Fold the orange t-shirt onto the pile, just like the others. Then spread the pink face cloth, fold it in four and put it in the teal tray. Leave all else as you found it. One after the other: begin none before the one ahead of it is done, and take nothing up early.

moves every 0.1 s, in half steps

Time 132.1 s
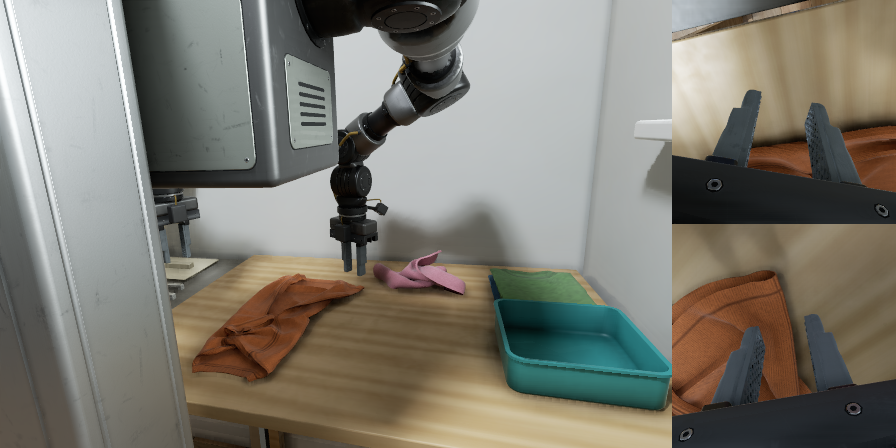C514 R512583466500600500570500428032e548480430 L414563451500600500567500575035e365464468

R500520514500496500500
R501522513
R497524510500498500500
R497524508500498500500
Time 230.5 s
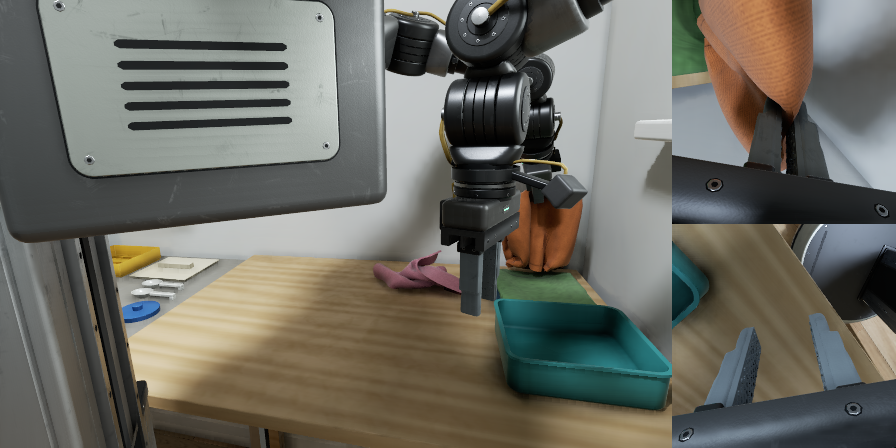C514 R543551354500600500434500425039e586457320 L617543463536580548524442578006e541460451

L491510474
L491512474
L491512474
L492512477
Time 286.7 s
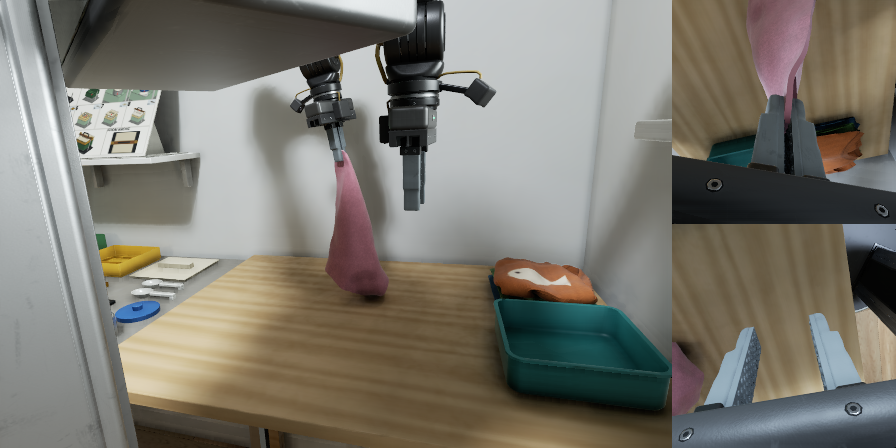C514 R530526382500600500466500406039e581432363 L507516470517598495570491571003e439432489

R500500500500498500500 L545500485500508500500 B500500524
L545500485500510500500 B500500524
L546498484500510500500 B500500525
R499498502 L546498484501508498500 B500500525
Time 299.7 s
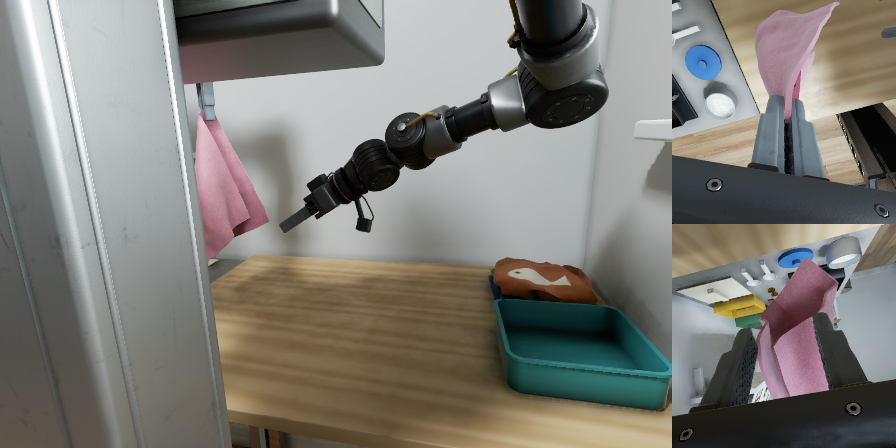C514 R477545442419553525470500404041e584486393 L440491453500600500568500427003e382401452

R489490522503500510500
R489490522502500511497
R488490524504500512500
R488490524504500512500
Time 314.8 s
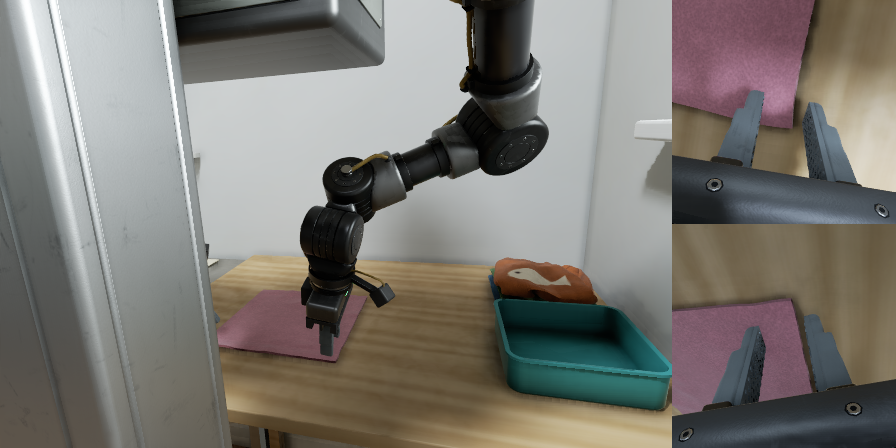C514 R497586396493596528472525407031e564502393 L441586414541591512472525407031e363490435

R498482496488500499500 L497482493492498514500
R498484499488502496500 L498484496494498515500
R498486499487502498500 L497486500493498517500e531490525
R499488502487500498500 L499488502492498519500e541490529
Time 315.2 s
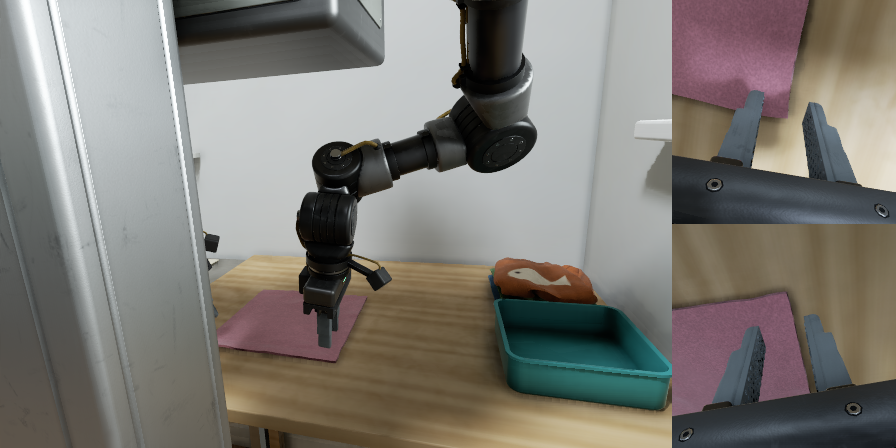C514 R497583396494598519471517406031e561501395 L440583413530595507471517406031e368487440

R499486504487500498500e486478527 L498488503491498520500e557486538
R501488506487500498500e486472530 L501488506491498520500
R503490507487500498500e489472529 L501488508492498519500
R501490508487502498500e491472526 L501490508493500517500
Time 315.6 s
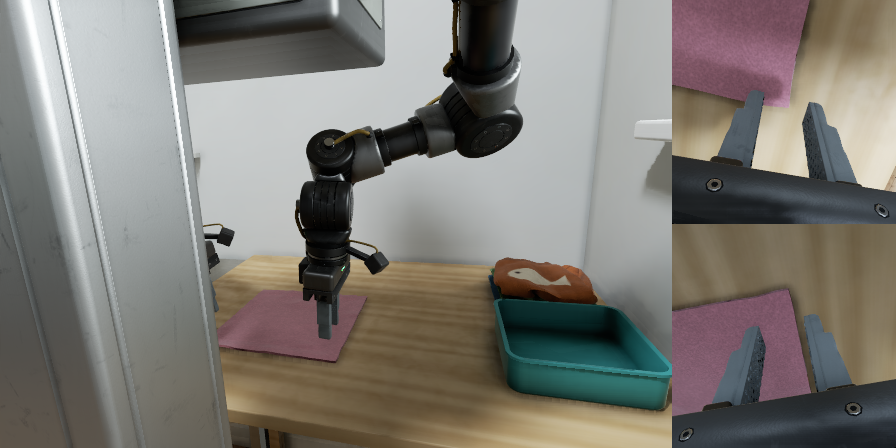C514 R497580397496599509471508405031e559496401 L440580415517599502470507405031e380483448

R500490507487502498500e493474524 L500492507493500517500
R500490507488500499500e495474521 L500492507494498515500
R500492507490500500500e496478517 L500494507495498514500
Re497486510 L501496506
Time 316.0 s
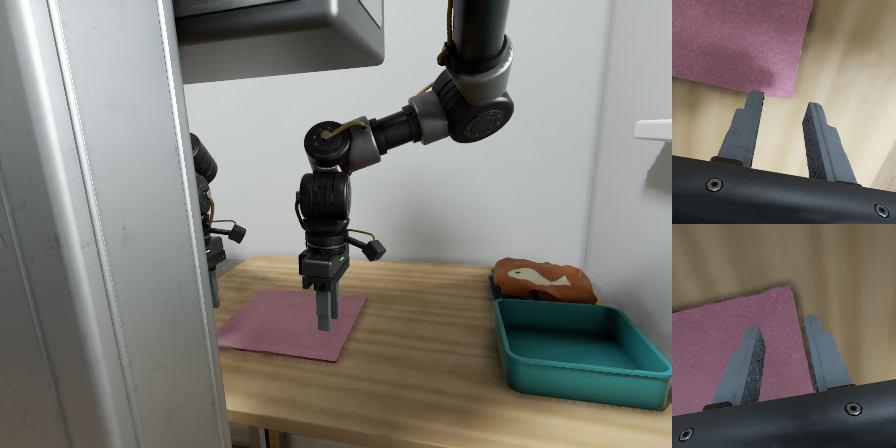C514 R497578399496600501471500404031e557490406 L440579417507600498471500404031e391480452

hold
hold
hold
hold
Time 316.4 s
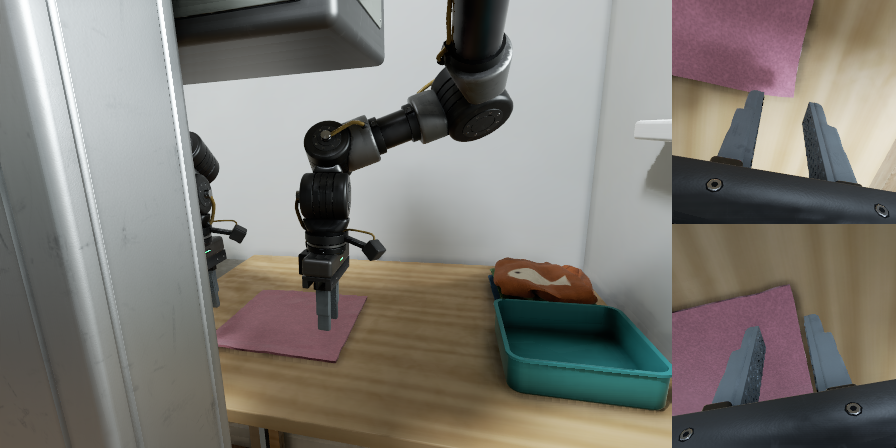C514 R497578399496600501471500404031e557490406 L440579417506600498471500404031e392480453

R502508501 L502506501499500502500
R502516504500500497500 L502514504500500503500
R504520505 L502520504
R501522506 L500522503500500503500
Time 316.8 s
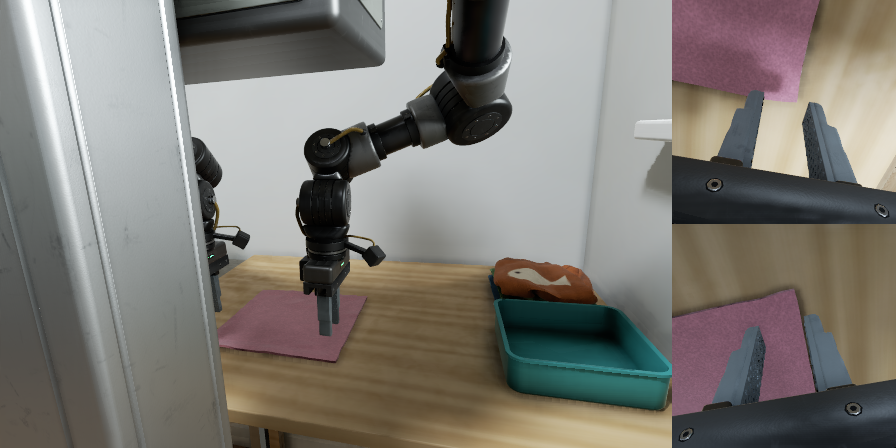C514 R498582400498600501471500404031e556491405 L441582417505600498471500404031e393481452

R501524506 L499524504500500503500
R501526506500500497500 L501526506502500504500
R501526506 L502526504
R501526506 L502526504500502503500
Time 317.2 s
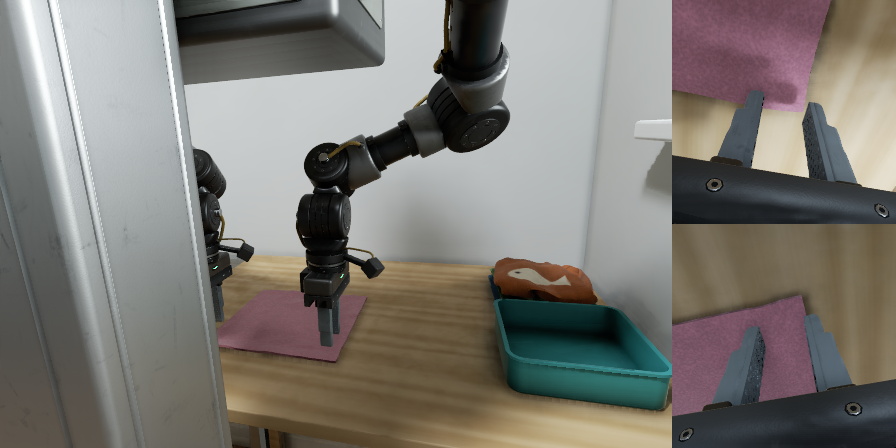C514 R498588401499600500471500404031e555494404 L441588418502600499471500404031e395485451

R502526504 L499524504500502503500
R502524504500500497500 L501522506500500503500
R502520504 L502520504
R500516503 L500516503502500501500
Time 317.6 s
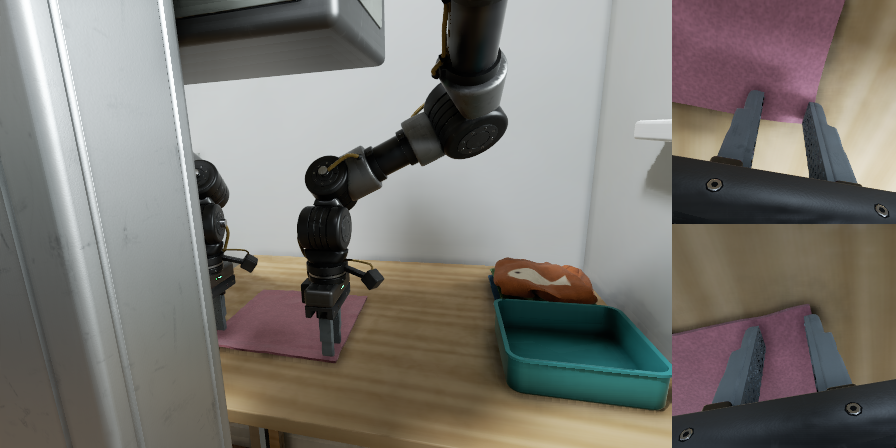C514 R498593402500600500471500404031e554496403 L441593419500600499470499405031e397487449

R500508503 L499508502
R499502502 L502502501502500501500
hold
L500500500
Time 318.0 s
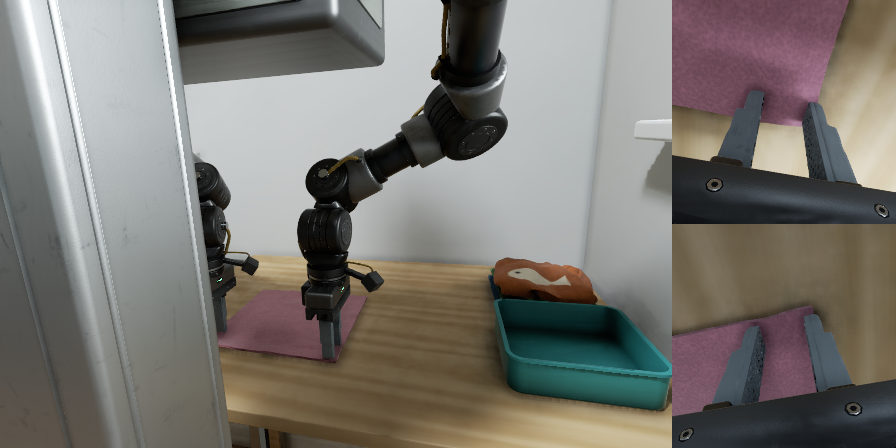C514 R498593402500600500471500404031e553497402 L441593420500600500470500405031e398488449

hold
R500502500 L498502499
R500504500 L500504500
R501504498 L500504500
R501504498 L501504498
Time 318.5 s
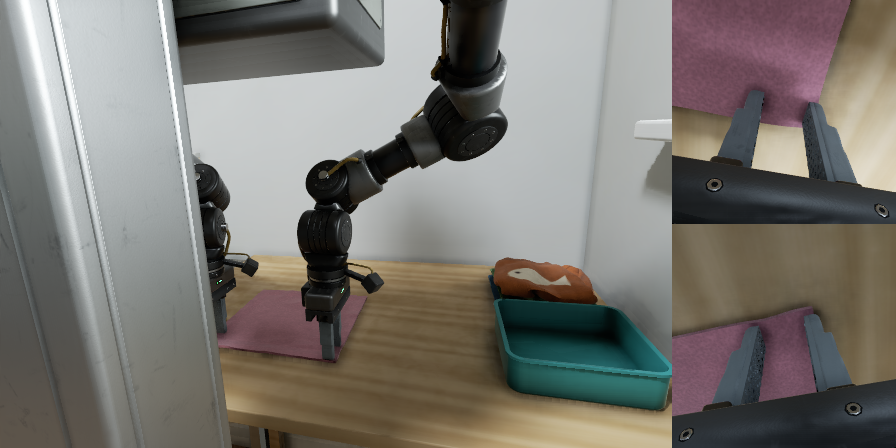C514 R498594402500600500471500404031e553497402 L441594420500600500470500405031e398488449

R500506500 L501504498
R500506500 L500504500
R500504500 L500504500
R500504500 L500506500
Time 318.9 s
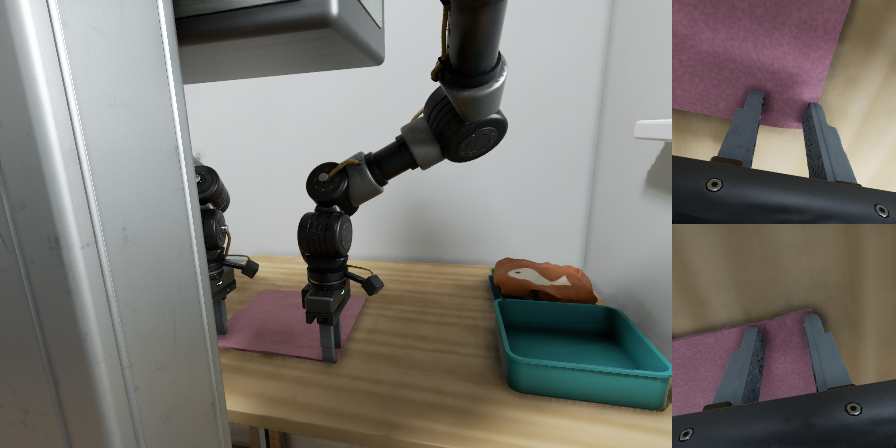C514 R498595402500600500471500404031e553497402 L441595419500600500470500405031e398489448

hold
R500504500
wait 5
R500506500500500500495 L500506500500500500496
R500504500 L500504500
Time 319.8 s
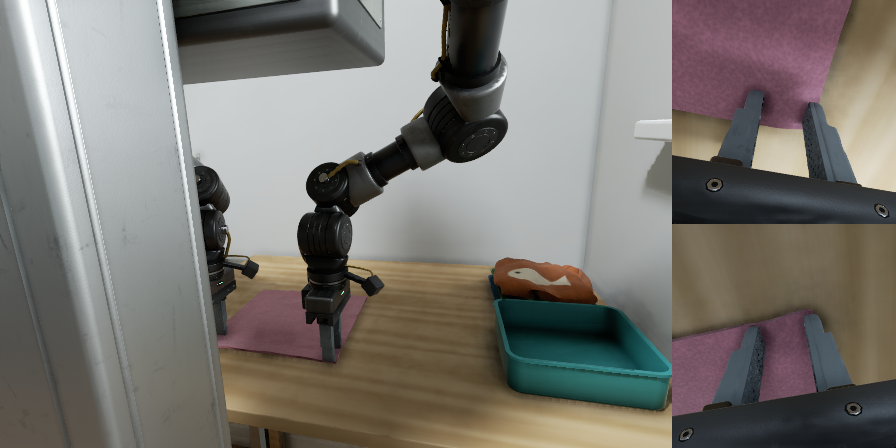C514 R498595402500600501471501404029e553498402 L441595419500600500470500405031e398489448

L500504500500500500496
hold
R500504500498500499497 L500504500497500500496
hold
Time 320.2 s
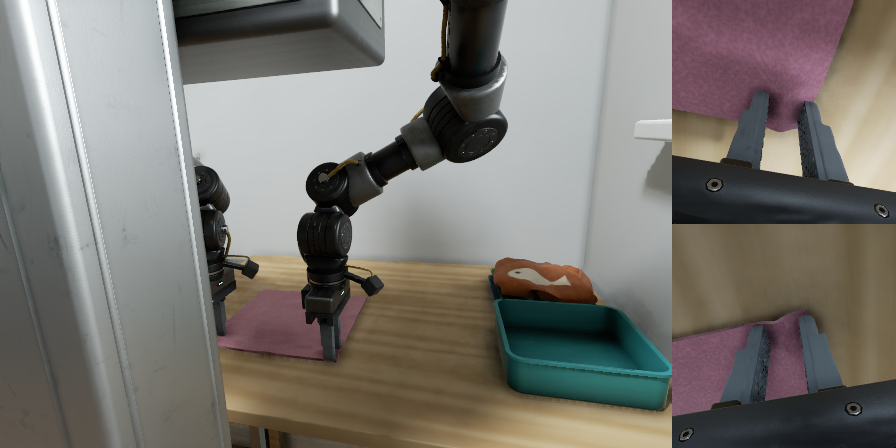C514 R498595402500600500471501404024e553498402 L441595419500600500470500405024e398489448

R500504500499500502496 L500504500500500500496
hold
R501504498500500500496 L498506499500500500497
hold
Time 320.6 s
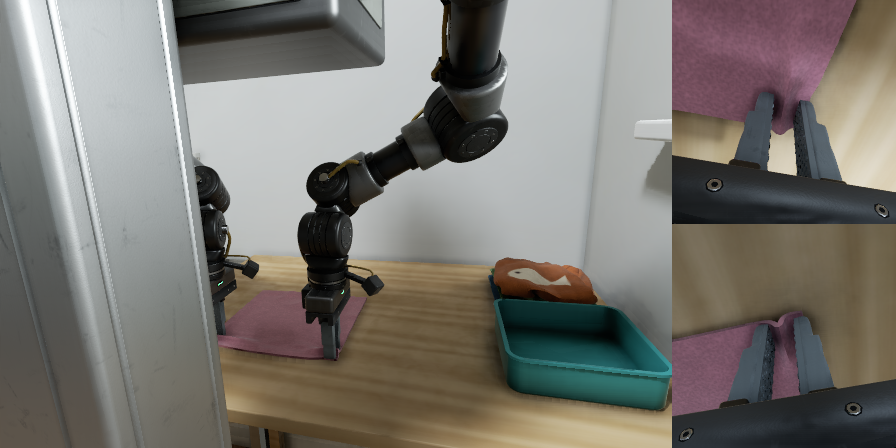C514 R498595402500600500471500404017e553498402 L441595420500600500470500405017e398489448

R500506500500500500496 L498504499499500502495
hold
R501504498498500499497 L500504500500500500497
hold
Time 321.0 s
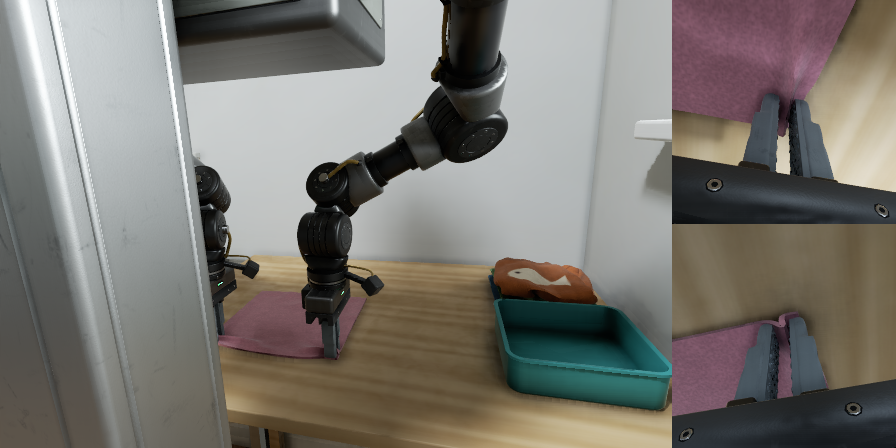C514 R498595402500600500471501404010e553498402 L441595420500600500470500405010e398489448

R500504500500500500497 L498506499498500499497
hold
R501504498499500502497 L498504499499500502497
hold
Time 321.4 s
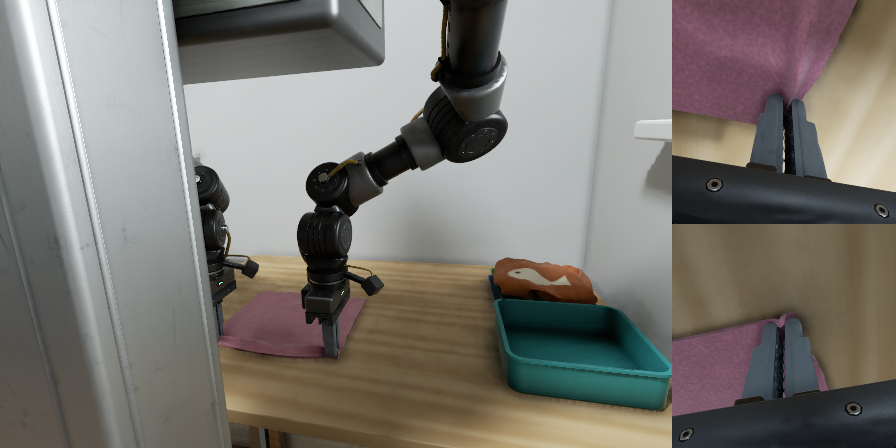C514 R498595402500600500471500404004e553498402 L441595419500600500470500405004e398489448

hold
L498504499500500500500
R501506498
L498506499
R501504498
hold
L498504499
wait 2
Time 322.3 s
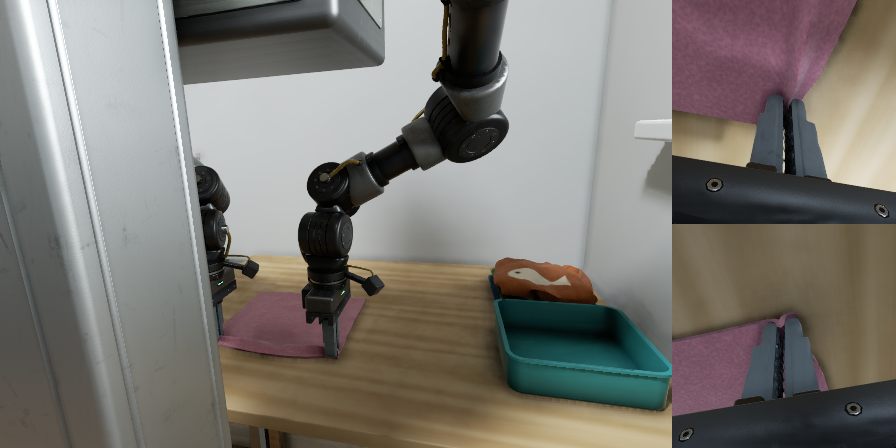C514 R498595402500600500471500404004e553498401 L441595420500600500470500405004e398489448

R503494502 L500494503
R503484507 L501484508
R503478510 L504478512
R505476511500500497500 L502476514
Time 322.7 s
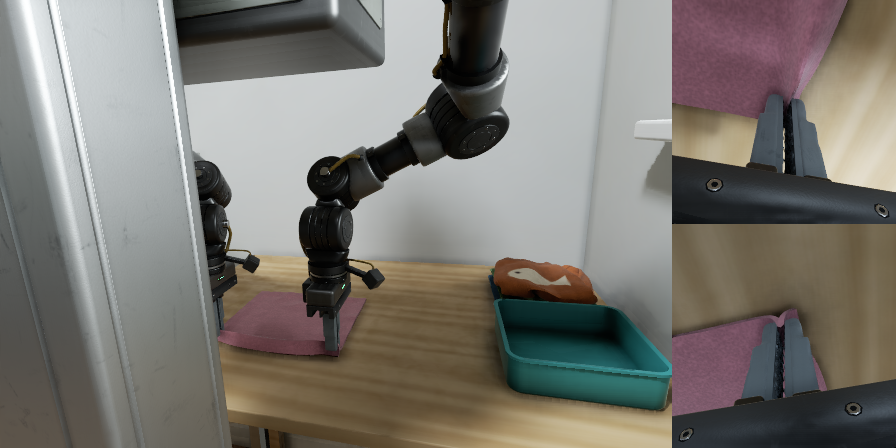C514 R498592404500600500471500404004e554496403 L442592421500600500470500405004e398487450

R505474513 L502474514
R504472515 L504472515
R504472518 L506472519500498500500
R508474520 L507474522
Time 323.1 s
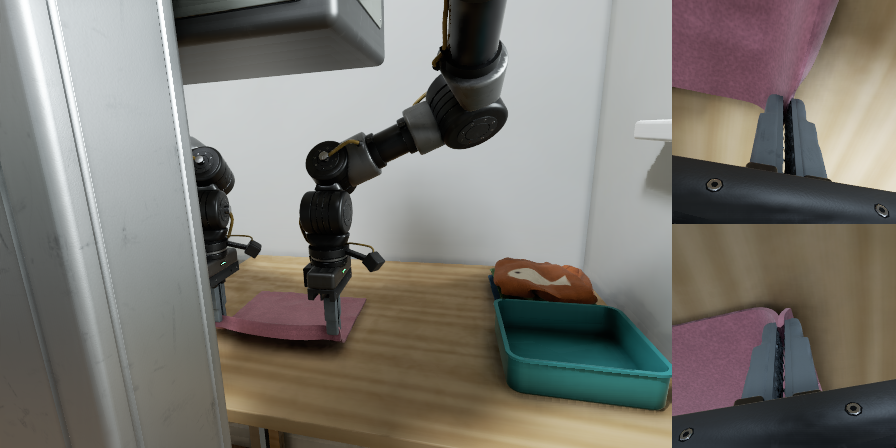C514 R499586407501600500471500404004e555492405 L442586425500600500471500404004e398482452

R508474523 L508472523
R509472526 L509472526
R509472529 L509474529
R510474531 L510476531
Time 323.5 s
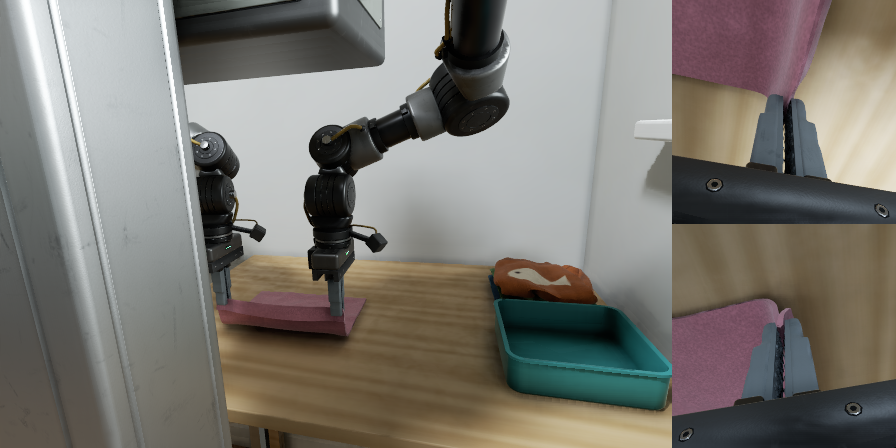C514 R501580413501600500471500404004e557487408 L444580430500600500471500404004e398477455

R508478533497500500500 L510476534499500502500
R510480534 L510478534497500500500
R511480537496500502500 L512482535494500501500
R512482538493500503500 L511484537494500501500
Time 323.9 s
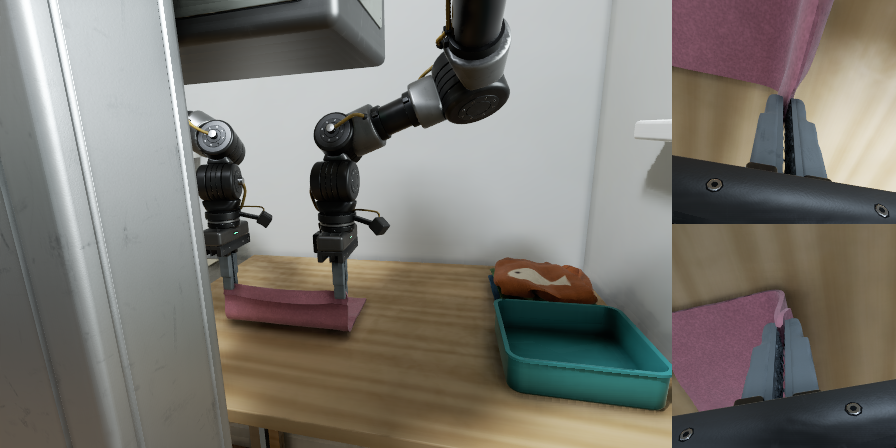C514 R503575420500600498471498404004e558483410 L447575438499600497471497404004e399472457

R512490538494500501500e499478512 L512488538494500501500
R512496538494500501500e495480511 L512496538493500503500
R511504537493500503500 L512504538493500503500
R511508537493500503500 L512508535493500503500
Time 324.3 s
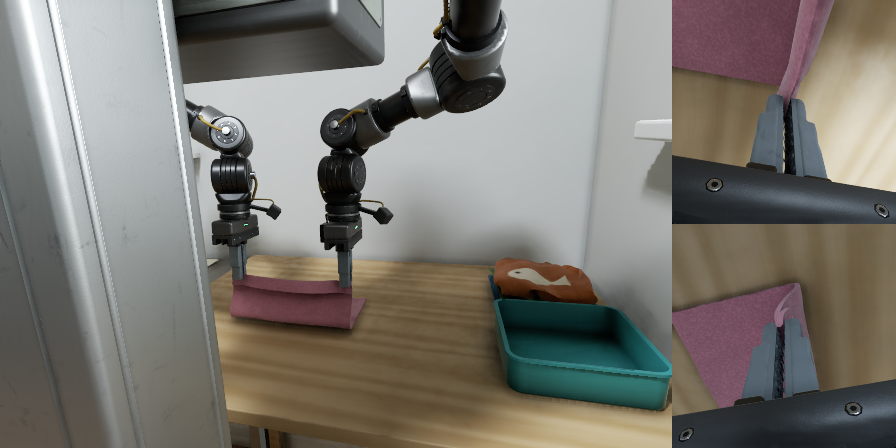C514 R506574429498600492470492405004e557479412 L449574446498600492471492405004e402469458

R512512535493500503500 L512512535493500503500
R511514533493500503500 L510514534494500501500
R511516530 L508516530496498502500
R509518526497500500500 L509518526496500502500
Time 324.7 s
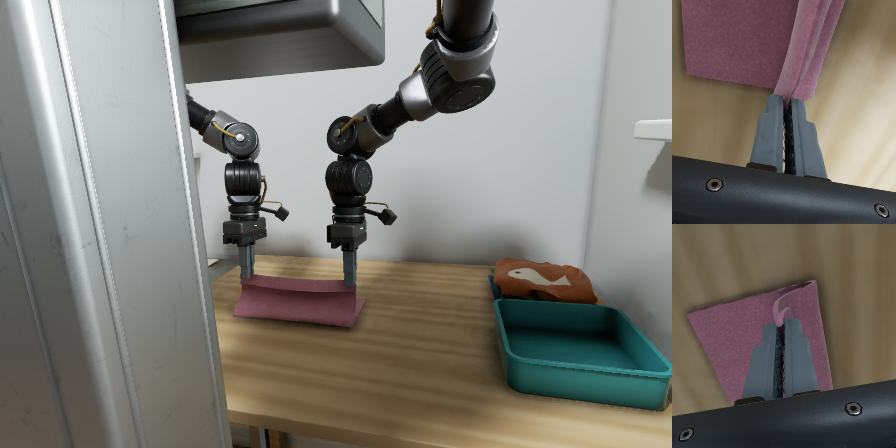C514 R508577436497599488471487405004e553479414 L452577454496599488471487405004e407470458

R507520525497500500500 L508520523496500502500
R507520522496500502500 L507520522497500500500
R506522519 L503522520497500500500
R506522516497500500500 L504522515496500502500
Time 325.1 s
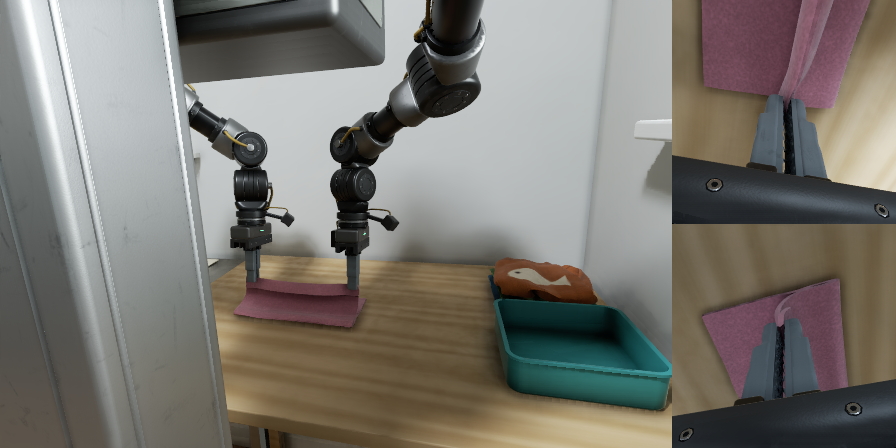C514 R510582441496599485471485406004e547480414 L453582459496599485471485406004e412473457

R505522513497500500500 L505522513
R504520512497500500500 L505518513
R503512507 L503510507498500499500
hold
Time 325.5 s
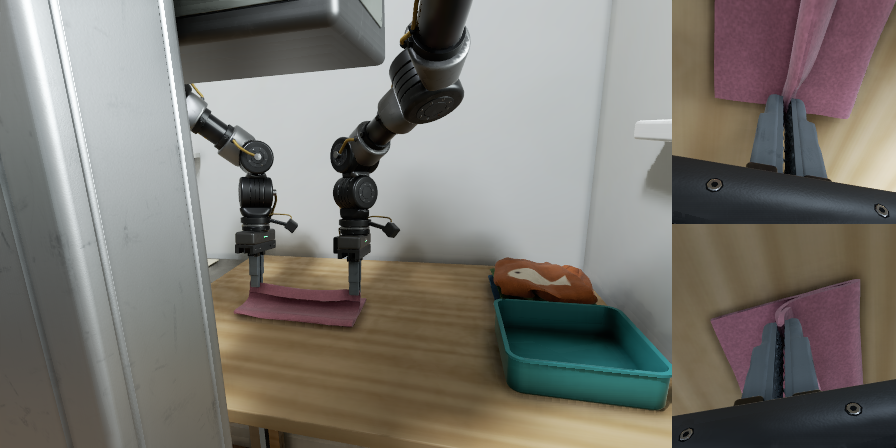C514 R511586444495598483471483406004e541482414 L454586461495599484471483406004e416475456

hold
L500500500
L500500500
hold
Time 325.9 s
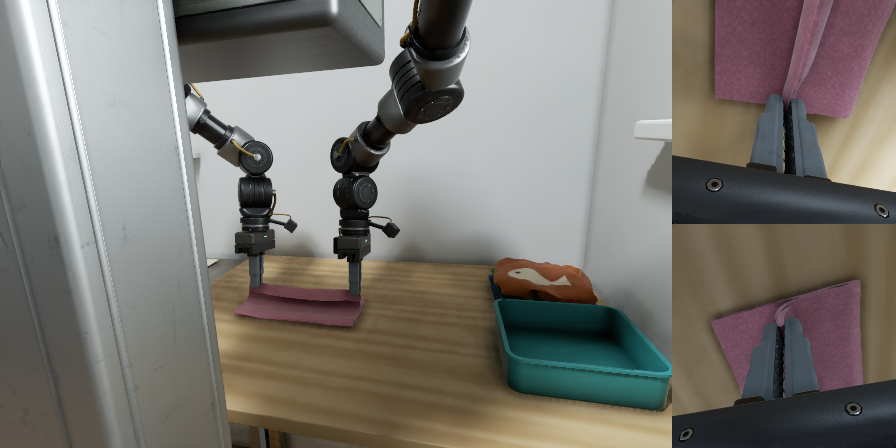C514 R511586444495599484471483406004e541482414 L454586461495599484471483406004e416475456

R502502501 L500502500
R500504503 L500506503
R501508506 L501510506502500501500
R501512508503500500500 L503512507
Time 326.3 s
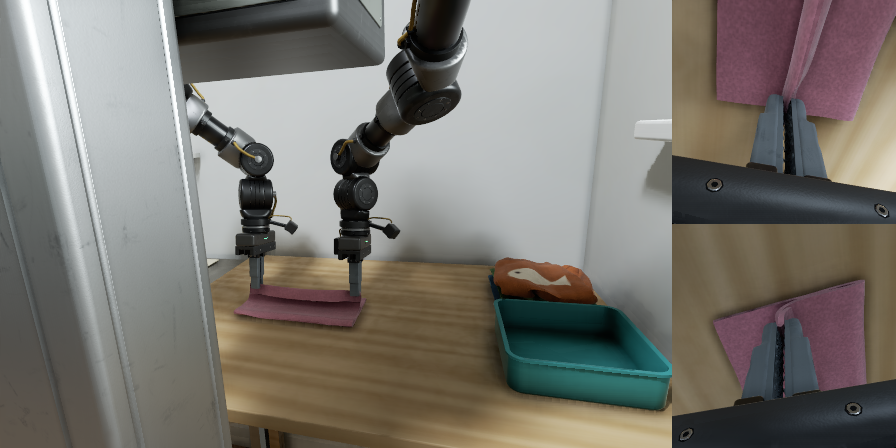C514 R511587445495599483471483406004e540483414 L454587462495599484471483406004e417476455

R501514508 L503514507
R503514507503500500500 L504514508503500500500
R503512507 L504514508
R503510507503500500500 L503512507503500500500
